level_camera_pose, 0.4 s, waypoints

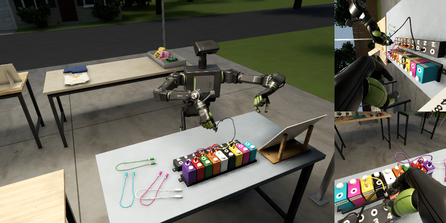R 257 744 1115, 59 79 -15, -26 1 -96, 1, tips 15 36 124, 16 60 125, 7 44 64, -10 43 57, -22 42 51. L 533 659 1153, -6 70 -71, 100 0 -7, 13, tips 15 -27 124, 15 -67 125, 6 -44 74, -10 -40 66, -22 -39 60. Base. Camera 935, -2 49 87, 100 4 0
R564686529559579485474501404001t500500500i500500500m500500500r500500500l500500500 L633665538494570429600500493013t500500500i500500500m500500500r500500500l500500500 B500500500

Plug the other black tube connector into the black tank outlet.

R567687519561577480468501405000t501504498i501495499 Ll500500499
